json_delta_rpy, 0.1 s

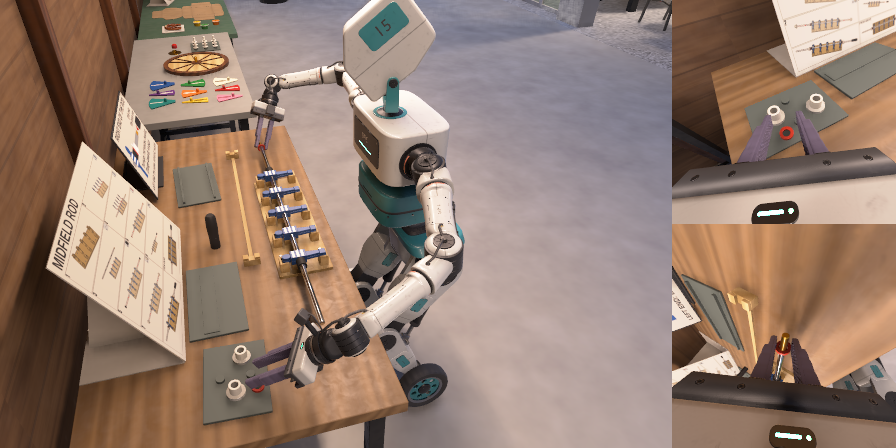R 383 -535 50, 38 55 -74, -90 5 -43, 27. L 617 562 60, 73 -37 -57, -46 -89 0, 44. Base. Camera 662 1317 994, -24 -77 -59, -95 31 -2

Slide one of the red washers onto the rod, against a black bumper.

{"right": {"position": {"x": -0.8, "y": 0.7, "z": 0.5}, "grip": 0.00}}
